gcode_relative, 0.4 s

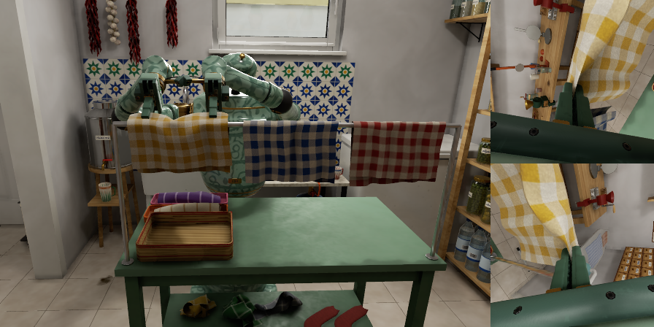R 676 -250 436, 84 -1 -54, 54 0 84, 2. L 672 -70 439, 85 1 -53, -53 0 -85, 3. Base. Camera 1602 -26 596, -95 5 -30, 4 100 2

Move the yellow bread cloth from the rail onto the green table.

T1 G91 G1 X-16.9 Y-0.2 Z27.9 A0.1 B-0.7 C0.0 S3.9
T2 G91 G1 X-15.7 Y1.6 Z28.4 A0.1 B-0.7 C-0.1 S4.7
